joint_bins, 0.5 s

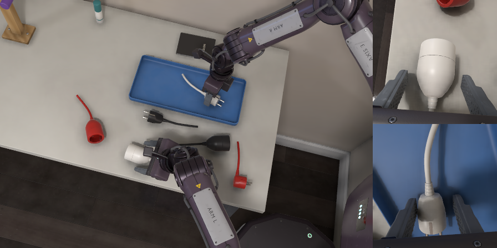R joints -64 136 8 87 -20 25 -28, 483 -417 822, 4 14 -99, -30 -94 -14, 48. L joints 69 -11 -101 47 -34 -34 132, 637 -159 827, 63 -18 -76, -8 -98 17, 72. Torso joints 753. Camera 516 218 1964, 2 -41 -91, -97 -23 8

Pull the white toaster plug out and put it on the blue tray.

165 125 115 145 113 137 124 134 143 149 146 178 96 107 148 167 129
